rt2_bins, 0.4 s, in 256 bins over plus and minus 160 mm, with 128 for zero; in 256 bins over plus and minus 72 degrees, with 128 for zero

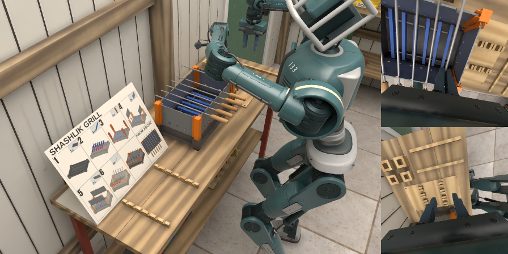R 308 -360 218, 0 0 -100, -97 24 0, 38. L 409 -139 180, 1 0 -100, -24 -97 0, 4. Base. Camera 161 1125 1041, 20 -72 -67, -96 -28 0

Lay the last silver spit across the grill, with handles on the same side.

0 128 128 128 128 128 128 167 129 129 117 129 129 128 255 128 128 128
